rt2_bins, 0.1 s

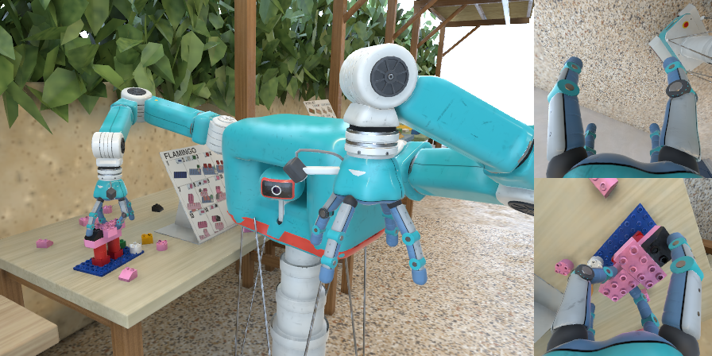R 395 -336 99, 4 1 -100, 39 -92 1, 25, tips 0 -19 121, 76 0 121, 0 19 122, -76 0 121. L 402 432 274, 0 0 -100, 0 -100 0, 126, tips 0 73 123, 73 0 123, 0 -73 123, -73 0 123. Base. Camera 811 675 482, -68 -69 -24, -71 70 1

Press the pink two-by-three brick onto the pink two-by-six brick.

0 128 127 128 128 128 128 232 128 119 133 128 128 128 128 142 136 128 128 128 128 128 128 128 128 128 0 128 128 128 128 128 128 128 128 128 128 128 128 128 128 128
